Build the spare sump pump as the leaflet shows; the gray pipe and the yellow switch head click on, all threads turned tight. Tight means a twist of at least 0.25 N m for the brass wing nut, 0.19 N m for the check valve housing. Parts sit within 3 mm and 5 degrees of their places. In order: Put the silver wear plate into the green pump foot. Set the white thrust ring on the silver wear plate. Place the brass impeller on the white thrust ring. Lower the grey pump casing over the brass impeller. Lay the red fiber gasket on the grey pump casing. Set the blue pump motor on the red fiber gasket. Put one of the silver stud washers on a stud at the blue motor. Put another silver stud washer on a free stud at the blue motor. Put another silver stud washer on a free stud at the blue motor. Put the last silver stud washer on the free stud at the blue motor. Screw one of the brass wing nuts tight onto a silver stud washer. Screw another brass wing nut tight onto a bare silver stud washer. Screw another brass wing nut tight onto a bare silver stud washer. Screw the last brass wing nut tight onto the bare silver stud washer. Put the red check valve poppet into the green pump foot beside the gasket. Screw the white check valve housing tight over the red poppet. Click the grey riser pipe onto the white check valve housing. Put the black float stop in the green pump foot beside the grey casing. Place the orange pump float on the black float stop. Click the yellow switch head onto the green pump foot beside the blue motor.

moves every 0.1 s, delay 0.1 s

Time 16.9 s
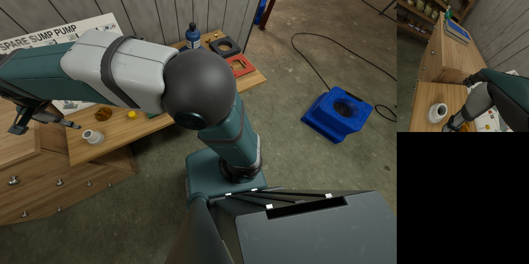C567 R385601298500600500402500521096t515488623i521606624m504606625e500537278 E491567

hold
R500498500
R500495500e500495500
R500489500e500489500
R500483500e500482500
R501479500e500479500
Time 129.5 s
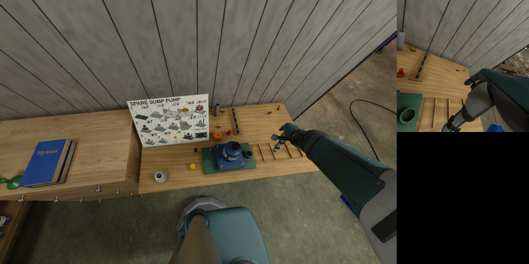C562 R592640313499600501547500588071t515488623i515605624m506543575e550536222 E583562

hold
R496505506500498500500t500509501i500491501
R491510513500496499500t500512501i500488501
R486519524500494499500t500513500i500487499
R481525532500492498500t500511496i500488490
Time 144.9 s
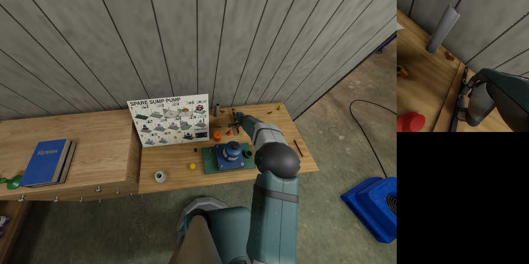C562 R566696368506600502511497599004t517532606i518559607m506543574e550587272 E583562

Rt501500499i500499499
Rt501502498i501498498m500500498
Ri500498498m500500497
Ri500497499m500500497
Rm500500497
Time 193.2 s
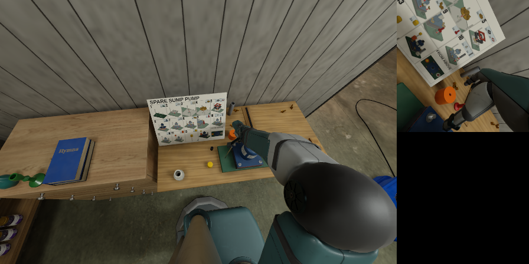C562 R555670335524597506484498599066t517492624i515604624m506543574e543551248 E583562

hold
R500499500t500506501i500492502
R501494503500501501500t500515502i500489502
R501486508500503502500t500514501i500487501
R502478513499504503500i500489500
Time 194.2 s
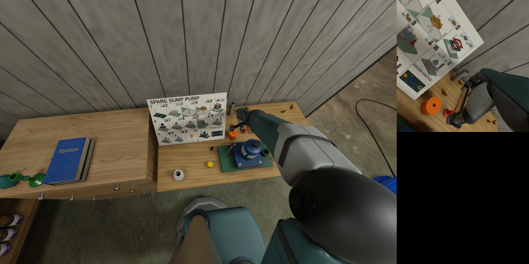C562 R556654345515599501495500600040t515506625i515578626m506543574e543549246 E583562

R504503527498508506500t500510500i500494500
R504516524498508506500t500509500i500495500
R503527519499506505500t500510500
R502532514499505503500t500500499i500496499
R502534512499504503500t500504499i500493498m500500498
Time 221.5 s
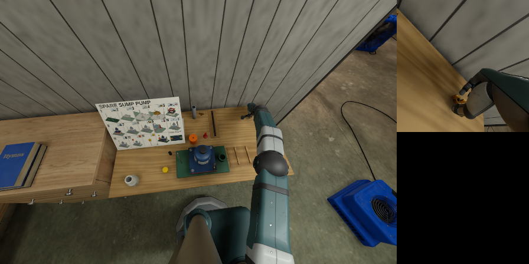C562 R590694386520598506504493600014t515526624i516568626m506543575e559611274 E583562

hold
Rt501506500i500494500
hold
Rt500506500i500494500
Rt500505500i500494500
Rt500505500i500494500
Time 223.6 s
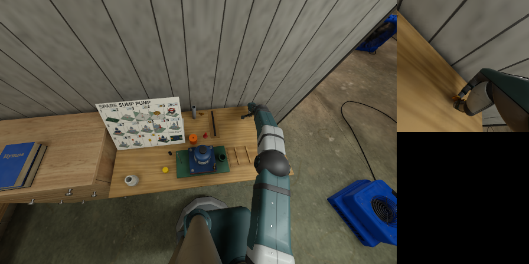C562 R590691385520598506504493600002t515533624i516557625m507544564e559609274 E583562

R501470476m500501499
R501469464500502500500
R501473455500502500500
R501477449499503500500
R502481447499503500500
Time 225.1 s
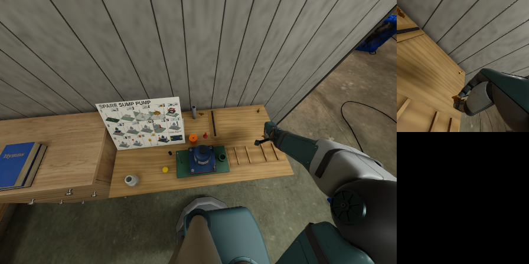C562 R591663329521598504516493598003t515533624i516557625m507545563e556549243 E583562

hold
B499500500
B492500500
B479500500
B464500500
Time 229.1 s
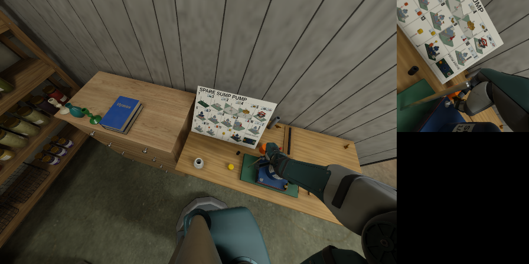C562 R590670302521598499522496598003t515533624i516557625m507545563e556543234 E583562

hold
hold
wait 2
R500502500500501501500
R499504501t502517494i502486495
R499505501500501501500
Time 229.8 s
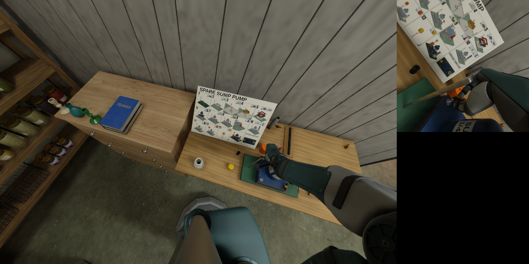C562 R590671302520598499523496597003t515533624i516557625m507545563e556543234 E583562

R500504500
R500504500
R500504500
R500504500
R500504500
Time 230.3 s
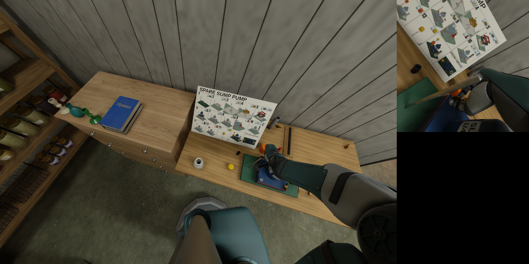C562 R590673302519598499523497597002t515534624i516558626m507545563e557544236 E583562

R500504500
R500504500
R500504500
R500504499
R500503499
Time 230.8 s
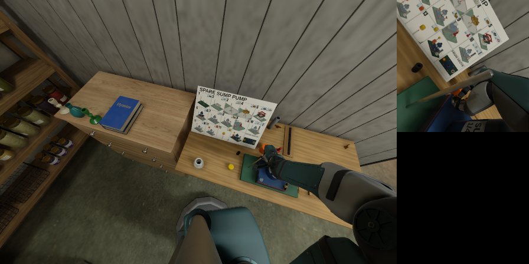C562 R590675302519598499523497597002t515534624i516558626m507545563e558546237 E583562

hold
hold
hold
R500500500t501508498i501492498
Rt500499500i500499500
Rt500498500i500502500
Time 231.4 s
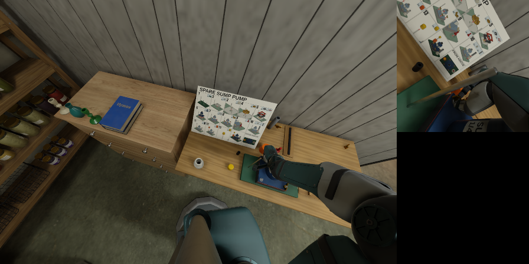C562 R590676302519598499523497597002t515534624i516559626m507545563e558546238 E583562

Rt500496500i500504500
Rt500492500i499510499m500500502
Rm500497504
Rt500496500i499505500m500499507
Ri500501500m500500504
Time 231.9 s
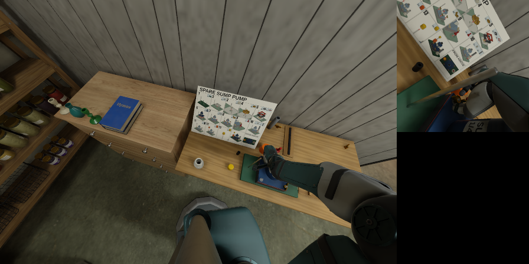C562 R590676302519598499523497597014t515526624i515567625m507544565e558546238 E583562

R500496500m500501505
R500490500m499500505
R500483500t500489500i500512500
R500479500t500479500i500521500
R501482502499501502500
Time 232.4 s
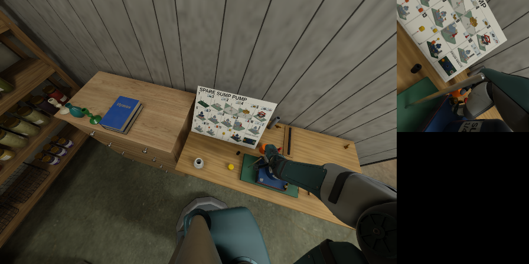C562 R590672302520598499523497597019t515523624i515571625m506543573e557544235 E583562

R503489504497503504500t500489500
R506496507495505506500
R509499510493507508500
R509502511492508509500
R508505510493507508500
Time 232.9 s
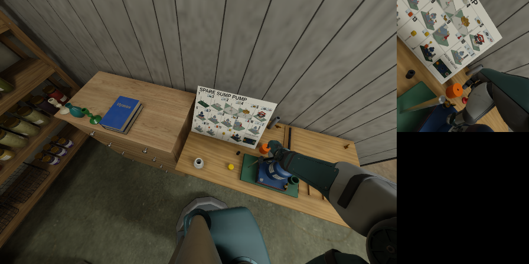C562 R592667304511599492529505596047t515504624i515589625m506543574e556543233 E583562

R506509507495505506500
R503512503497503503500
R501511501
R501506500
hold
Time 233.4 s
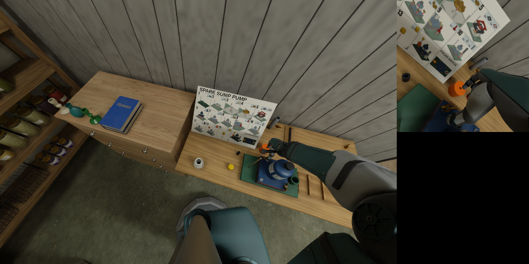C562 R594672307501599483536516592047t515504624i515589625m506543574e560547238 E583562

hold
hold
R499504500
R499508499
R499512499
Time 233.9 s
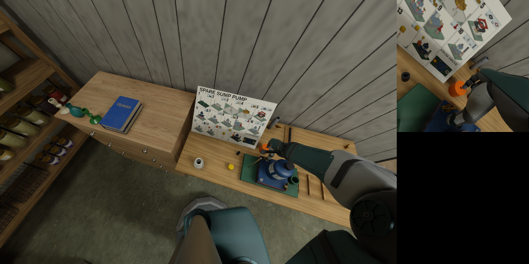C562 R594673307501599483536515592047t515504624i515589625m506543574e560548239 E583562

R499511500
R495508502500499500500
R491503503500498500500
R490500505500497500500
R491499508
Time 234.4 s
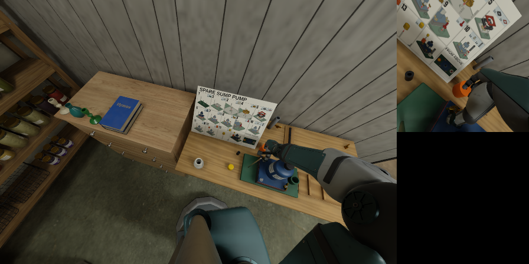C562 R591677308501599483534515593047t515504624i515589625m506543574e561550242 E583562

R493500510500498500500
R496500511500498500500
R499500512t502502500
R501500511
R505500510t503504500
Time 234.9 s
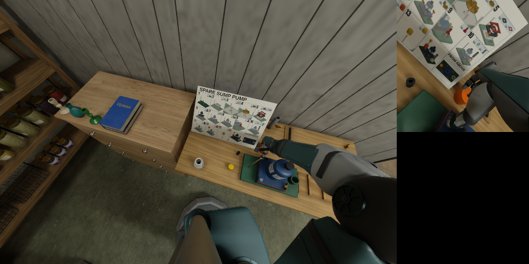C562 R589677313502599483531516594050t513501624i515589625m506543574e559551244 E583562

R508499509500501500500t503506500
R511499507t502507501
R512500504500502500500t500507501
R513500501500502500500t498507501
R513500498501503500500
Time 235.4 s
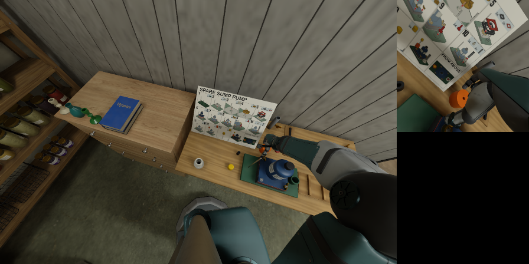C562 R593677316501598483533516593047t519504625i515589625m506543574e561553246 E583562

R512500494t496504500
R510500492500502500500t495502500
R507500490500502500500t494500499
R504500489500502500500t494498499
R501500488t495496499
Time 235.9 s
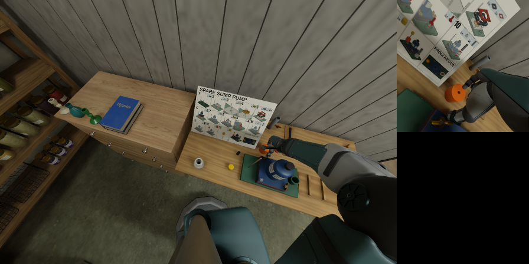C562 R598677313501599483537515592041t516510625i515589625m506543574e563553244 E583562

R498500488
R495500489t497494500
R492500491t499493500
R490500493500499500500t500493500
R488500496500498500500t501494499
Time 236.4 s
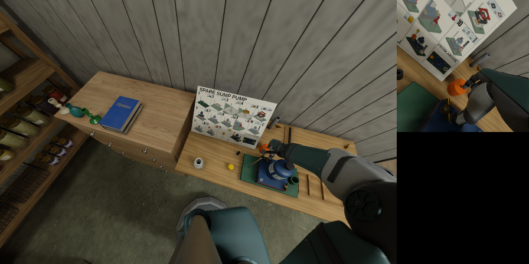C562 R596677308501599483537515591044t512507624i515589625m506543574e563551242 E583562

R488500500500497500500t502494499
R488500503500497500500t503495500
R489500505500498500500t504496500
R490500507500498500500t505498500
R493500509500498500500t506500500
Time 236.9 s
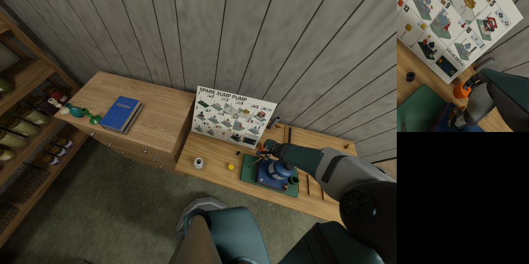C562 R590677309502599483533515593050t511501624i515589625m506543574e560550242 E583562

R495500511500498500500t506501501
R499499512t505502501
R502500511t504504501
R506500509t503506500
R508500508500501500500t502506500
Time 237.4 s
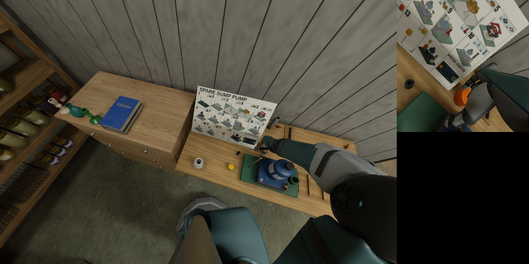C562 R589677314502599483531516594052t517499624i515589625m506543574e560552245 E583562

R511500506t501507500
R512500504500502500500t499507501
R512500501500502500500
R512500498500503500500t496506500
R512500495
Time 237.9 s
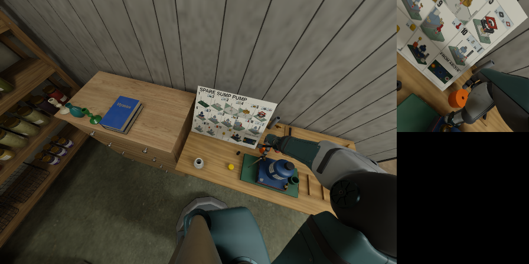C562 R594677316501598483533516593047t520504625i515589625m506543574e562553246 E583562

R511500492500502500500t495503500
R508500490500502500500t494501500
R505500489501502500500t494499500
R501500488t496497500
R498500488500500500500t497495500
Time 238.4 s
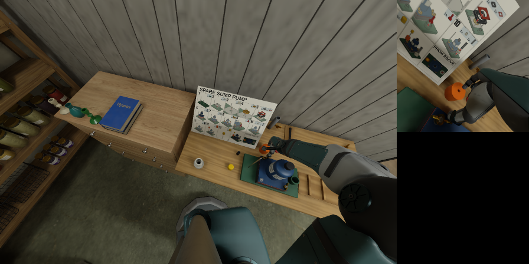C562 R598677312501599483538515591041t516510624i515589625m506543574e564553244 E583562

R495500489t498494500
R492500491t499493500
R489500493500499500500t500492500
R488500495500498500500t502492499
R488500498500498500500
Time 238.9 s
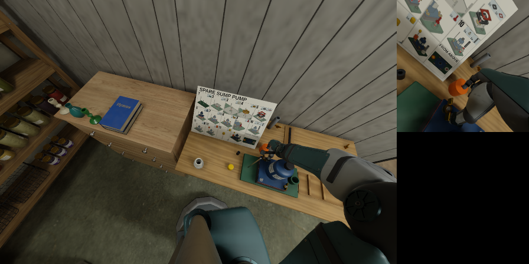C562 R595677308501599483537515592045t513506625i515589625m506543574e562551242 E583562

R487500502500497500500t504495499
R488500505500497500500
R489500507t505498500
R493500509500498500500
R495500510500498500500t504502501
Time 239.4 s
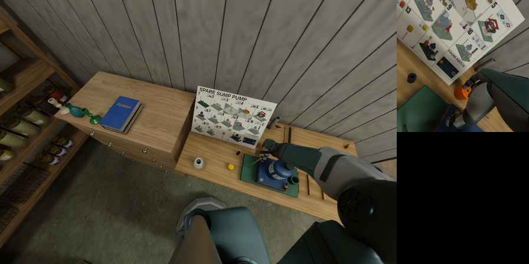C562 R589677310502599483533515593051t515500624i515589625m506543574e560550243 E583562

R499500512t502503501
R502500511t502505501
R505500510t502506501
R508500509t502507500
R510500507500501500500t501507500
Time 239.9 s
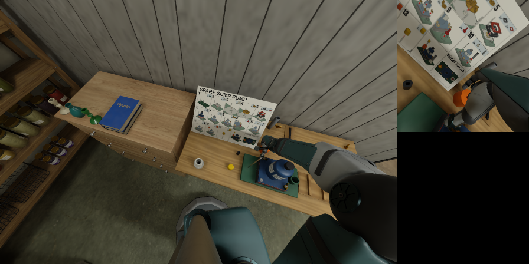C562 R590677315502599483531515594051t518500624i515589625m506543574e560552245 E583562

R512500504500502500500t500507500
R512500501500502500500t498506500
R512500498500502500500
R512500495500503500500
R511500493t496504500
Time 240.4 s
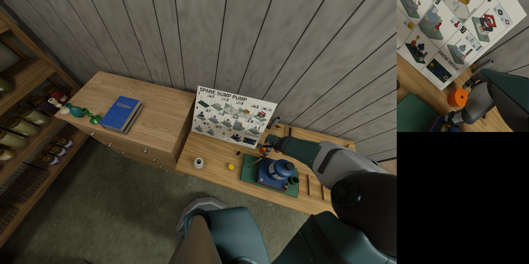C562 R596677316501599483534516593045t521506624i515589625m506543574e562554246 E583562

R508500491500502500500t495502501
R505500489500502500500
R501500487t495498500
R498500488t495496500
R495501489t496494499
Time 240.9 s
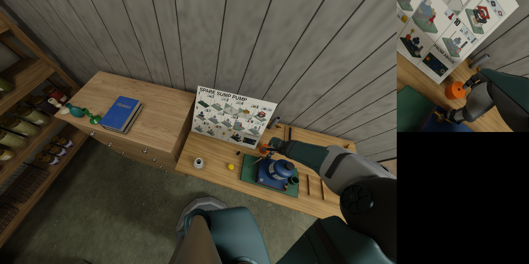C562 R598677311501599483538515591040t518511625i515589625m506543574e564553244 E583562

R493501490t497492499
R490500492500499500500t499491499
R488500495500498500500t501492499
R487500498500498500500t502493500
R487500501500497500500t503494500
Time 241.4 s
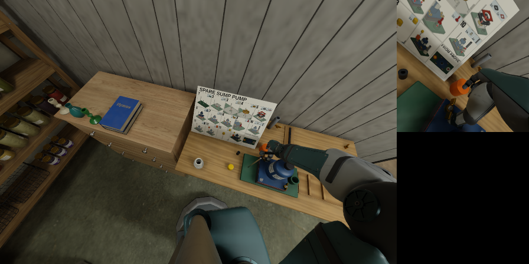C562 R594678307501599483536515592046t513505624i515589625m506543574e562550242 E583562

R488500504500497500500t504496500
R489500506t505498500
R494500505500499500500t505500500
R498500502t504502500
hold
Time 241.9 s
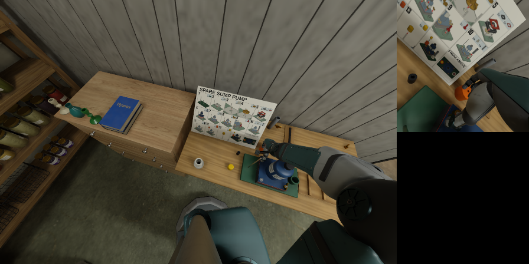C562 R590678309502599483532515593052t516499624i515589625m506543574e560550243 E583562

Rt502504500
Rt502504501
R499500504500500500500t502504501
R498500508500499500500t502505501
R499500511
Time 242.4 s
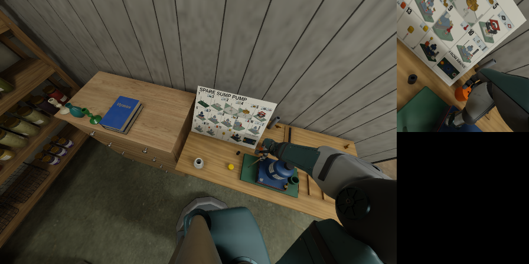C562 R589678310502599483532515593049t516502624i515589625m506543574e560550243 E583562

R501500511500499500500t502505500
R504500510
R507500509
R510500507500501500500t501505500
R511500505500502500500
